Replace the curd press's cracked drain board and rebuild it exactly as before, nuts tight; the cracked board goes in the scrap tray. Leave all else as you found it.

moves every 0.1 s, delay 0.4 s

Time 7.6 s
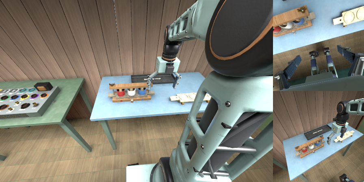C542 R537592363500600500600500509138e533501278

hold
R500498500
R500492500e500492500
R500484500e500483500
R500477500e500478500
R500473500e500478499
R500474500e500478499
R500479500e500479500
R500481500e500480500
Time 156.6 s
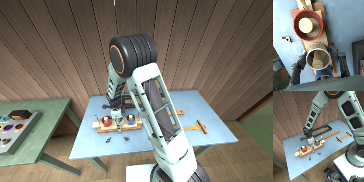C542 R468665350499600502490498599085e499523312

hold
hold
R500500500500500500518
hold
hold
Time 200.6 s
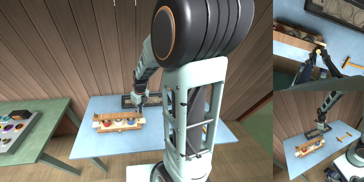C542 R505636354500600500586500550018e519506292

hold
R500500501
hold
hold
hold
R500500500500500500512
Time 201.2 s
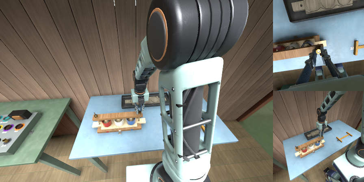C542 R505636354500600500598500519018e518506292

hold
hold
hold
hold
R499499500
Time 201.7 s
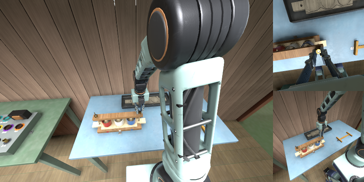C542 R505636354500600500598500519018e518506292

R499494499
R497484498
R494482494500501500470
R490495488
R489508487
R493511493
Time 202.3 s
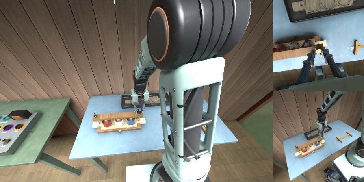C542 R505634354500600500598500519030e519505289

R497508498
R500503500
hold
hold
R495500505500499500500
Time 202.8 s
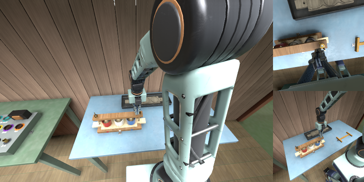C542 R501634349500600500598500518000e519505288

R491500510
R493501517500499500500
R499501523500498500500
R511501524500498500500
R522500521500498500500
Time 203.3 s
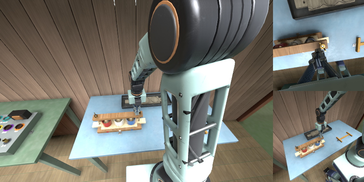C542 R500634351500600500598500519000e517506290

R530500507500498500500
R533500493501498500500
R523500477501498500500
R510499469500498500500
R493500468499498499500
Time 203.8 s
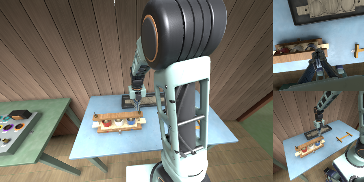C542 R503634361500600499598500522000e517508296

R478500476500498499500
R468501490500498500500
R466501504499498500500
R475501521499497500500
R487500530
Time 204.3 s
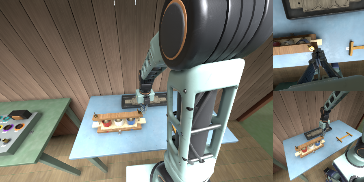C542 R510635349500600500597500526000e522504286

R504500532500498501500
R519500526500498501500
R530500513501498501500
R534500498501498500500
R527500481500498500500
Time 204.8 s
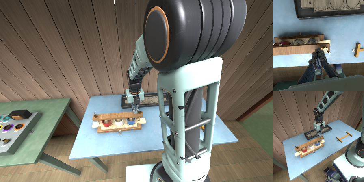C542 R498635355501600500596499529000e517507292

R515500471500498500500
R498500468500498499500
R483500473500498499500
R470500484499498499500
R466501499499498500500
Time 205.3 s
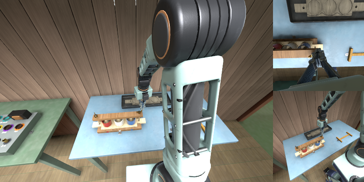C542 R512635357499600500594501533000e522506291

R471501516500497500500
R482500528
R498500533500498501500
R515501529500498501500
R528500517500498501500
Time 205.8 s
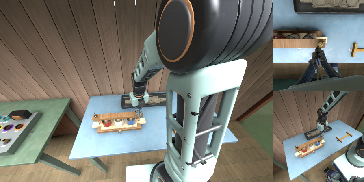C542 R501635349501600500593499537000e519505290

R533500503501497500500
R528500486
R520500474500498500500
R505500468500498500500
R489500469500498500500
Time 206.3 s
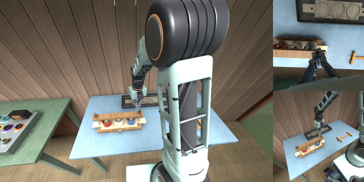C542 R506635361500600499591500541000e520508296

R474500480499498499500
R467500493499498499500
R468501511499497500500
R478501524
R492500532500498501500e488509521
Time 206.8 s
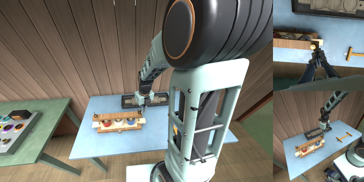C542 R509635349500600501590500544000e523504287

R509500532500498500500
R524500522500498500500
R533500510501498501500
R533500492501498500500
R524500477501498500500
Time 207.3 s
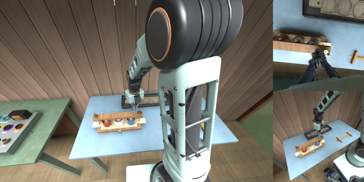C542 R498635356500600499588500547000e518507294

R510500469500497499500
R494499468
R478499476500498500500
R469500487499498500500
R468501505499497500500
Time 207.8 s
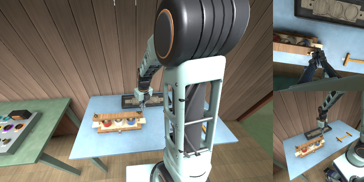C542 R511636357499600500586500550000e522506293

R473501521
R488500530500498500500
R503500533
R520500525500498501500
R529500514501498501500
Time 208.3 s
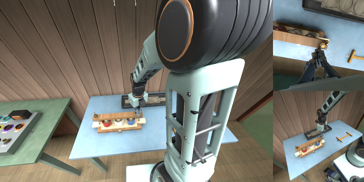C542 R500636350501600500584500554000e519506291

R529500499501498500500
R522500487500498500500
R514499484
R507499484500499500500
R502497491
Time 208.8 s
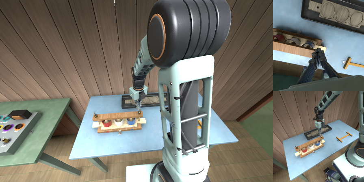C542 R505636361500600500582500557000e520508297

R498494497500499499540
R491490500500500499540
R483489499500500500540
R484493498500500500531
R490498498
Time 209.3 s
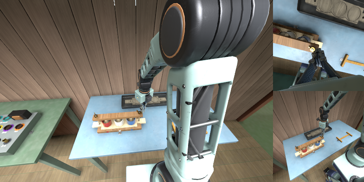C542 R511635355500600500581500559000e523506292

R495500499
hold
hold
hold
hold
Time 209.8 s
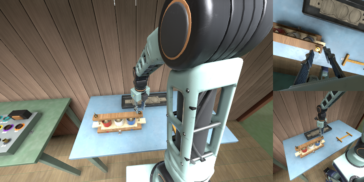C542 R505631354500600500581499559040e522505289

R500500500500501500500
R500500500500502500500
R500500500500506500500
R500500500500509500500
R500501500500512500500
R500504500500513500500
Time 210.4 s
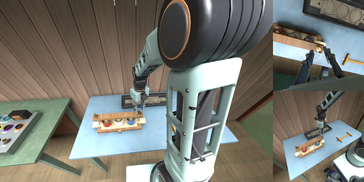C542 R505631354500600500581500558040e522505289

R500512500500509500500
R500519500
R500517500
R500510500
R500503500
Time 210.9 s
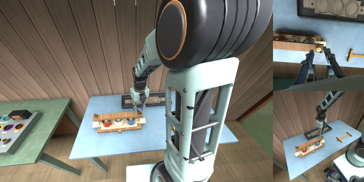C542 R505634355500600500591500542040e521506291

hold
hold
R500500500500500500460
hold
hold
hold
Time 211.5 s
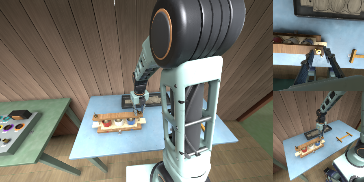C542 R505638354500600500591500541040e520507294

hold
hold
hold
hold
R499500500500520500500
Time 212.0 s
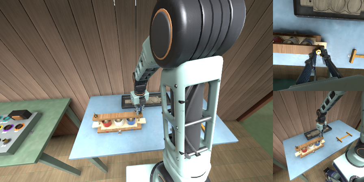C542 R505638354500600500591500541018e520507294

R499500500500540500500
R499500500500546500500
R499500500500547500500
R499500500501548500500
R499500500501547500500
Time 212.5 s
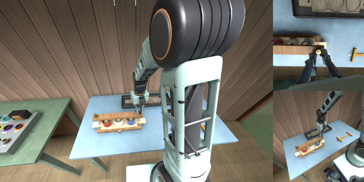C542 R505638354500600500595500530018e519507294

R498500500501548500500
R498500500501547500500e489501496
R498500500501549500500
R498500500501549500500
R498500500500550500500
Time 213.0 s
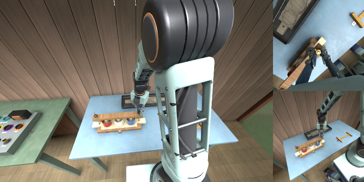C542 R505639354500600500584500446018e515507293

R500500500500490500500
hold
hold
R500500500500502500500
hold
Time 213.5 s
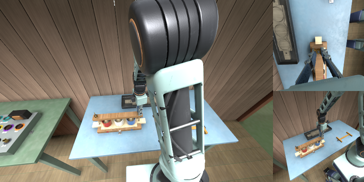C542 R505639354501600499530499405020e512508292

R500500500500504500500
R500500500500513500500
R500500500500522500500
R500500500500499500500
hold
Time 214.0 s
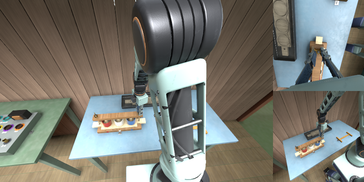C542 R505639354500600500544500410019e512508292

hold
hold
hold
R500500500500506500500
R500500500500510500500
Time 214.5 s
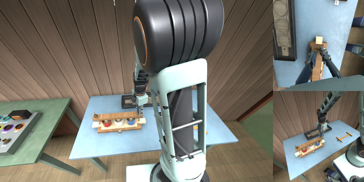C542 R505639354500600500543500410019e513508292

hold
hold
R500500500500508500500
hold
R500500500500508500521
hold
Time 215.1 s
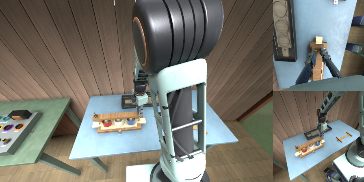C542 R505639354500600500541500409019e513508292

hold
hold
hold
hold
R500500500
R500497500
